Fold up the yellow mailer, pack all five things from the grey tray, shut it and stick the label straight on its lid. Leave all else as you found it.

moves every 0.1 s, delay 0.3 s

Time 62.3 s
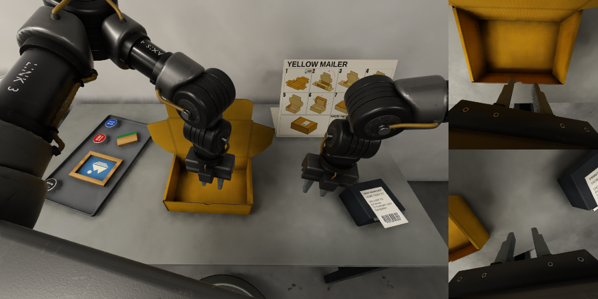C551 R563628315500600500597500475034e615534299 L493628320500600500597500475035e445532345 E514552

R500509500e500509500 L500509500e500509500
R500518500e500518500 L500518500e500518500
R500524500e500524500 L500524500e500524500
R500522500e500523500 L500522500e500523500
R500517500e500518500 L500517500e500518500
Le500508499
hold
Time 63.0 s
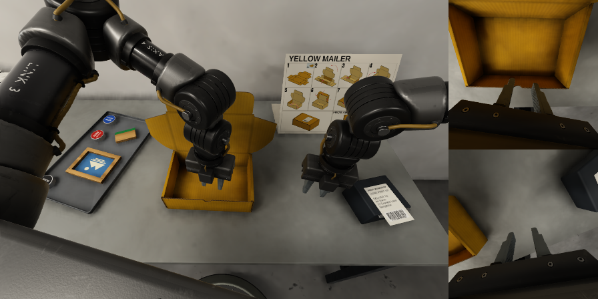C551 R563629315500600500597500475034e615533299 L493629320500600500597500475035e445531345 E514552

L500500500
hold
R500501500
hold
L487499499498497501532
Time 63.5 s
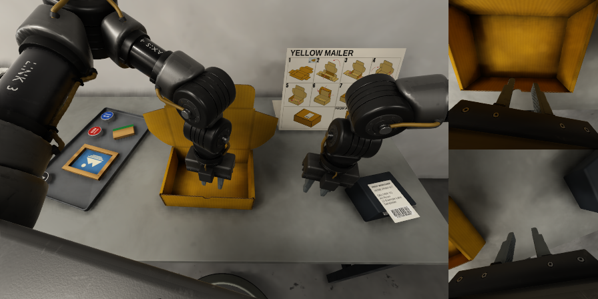C551 R563628315500600500597500475034e615533299 L493628320500600500597500475035e445531345 E514552

L465497497495492504500
L447495497493488505500
L439495497492486506500
R499500500 L438496498491485505500
L440497498492484504500e433499487
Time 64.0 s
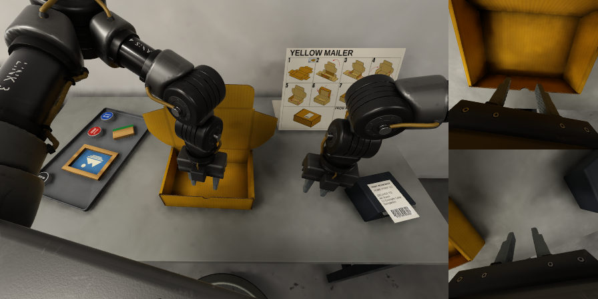C551 R563628315500600500597500475034e615534299 L485627320497600496598502481058e440531345 E514552

L441497502494484503500e433499481
L442498506498484502500e435500476
L444499513502485501500e437502472
L444499520507485500500
L447500526511486501500
